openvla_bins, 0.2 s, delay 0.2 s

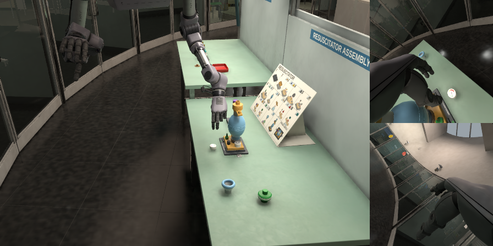R -330 -168 1023, 1 93 -38, 38 -35 -85, 96, tips 15 -12 123, 26 105 124, 5 106 125, -16 106 122, -40 102 103. L 153 3 1668, 2 89 45, 7 -45 89, 59, tips 15 -10 125, 24 -84 125, 5 -84 125, -11 -40 66, -27 -38 59. Base. Camera 916, -2 -89 -45

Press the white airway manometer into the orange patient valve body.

128 128 128 128 128 128 255 128 128 128 128 128 128 128 128 128 128 128 128 128 128 128 128 132 130 128 124 126 158 128 128 128 128 128 128 128 128 128 128 128 128 128 128 128 128 128 128
